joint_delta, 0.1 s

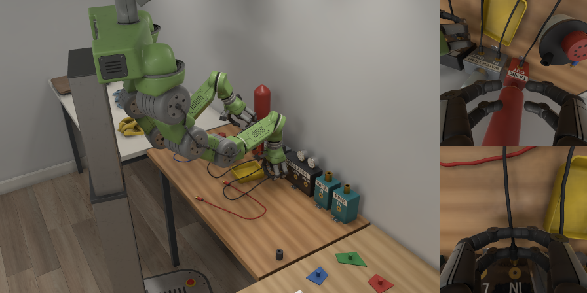R joints -31 23 18 52 36 -112 -36, 524 67 37, 2 1 -100, -24 97 0, 0, tips 19 -6 128, 18 5 127, -18 11 130, -18 -12 130. L joints 10 -21 34 115 138 122 70, 475 268 194, 48 9 -87, -48 86 -18, 34, tips 18 25 130, 18 -25 130, -18 -24 131, -18 25 130. Torso joints 742. Base. Camera -49 -1303 1061, 22 83 -51, 96 -28 -5

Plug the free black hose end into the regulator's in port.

R497494499512482520493500t500518485i500473477m500466472r500534472 L500500500500501500500499i500500500m500500500r500500500 B500500500
